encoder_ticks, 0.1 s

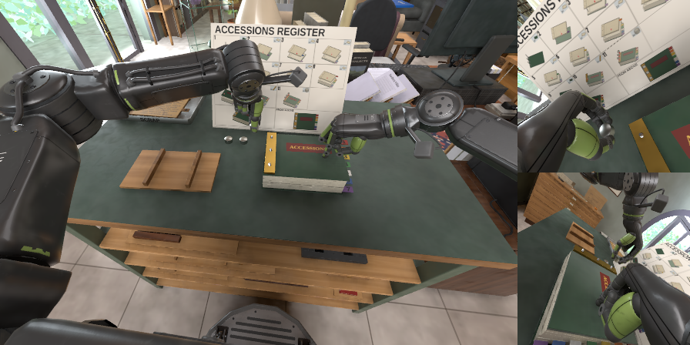R joints 82 53 -80 96 126 -50 -50, 495 -116 69, 7 35 -94, 20 91 35, 0, tips 21 44 80, 17 47 124, 6 44 75, -10 40 66, -20 34 61. L joints 98 26 -90 93 61 -83 76, 569 78 88, 0 0 -100, -99 -13 0, 16, tips 15 -31 124, 24 -60 125, 6 -62 125, -10 -41 57, -22 -41 51. Torso joints 324. Base. Head 7 49. Camera 98 9 430, 65 8 -75, 12 -99 0
2978,2654,1140,3137,3483,1480,1478,0,21,44,80,17,47,124,6,44,75,-10,40,66,-20,34,61,3161,2346,1030,3105,2748,1099,2908,16,15,-31,124,24,-60,125,6,-62,125,-10,-41,57,-22,-41,51,324,0,0,2048,2126,2603

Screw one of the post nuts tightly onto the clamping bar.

2971,2652,1133,3135,3475,1483,1475,0,21,44,80,17,48,125,6,43,74,-10,40,66,-20,34,61,3191,2258,1023,3053,2765,932,3130,1,17,-46,119,22,-53,123,6,-54,122,-10,-42,56,-21,-42,51,324,0,0,2048,2126,2603
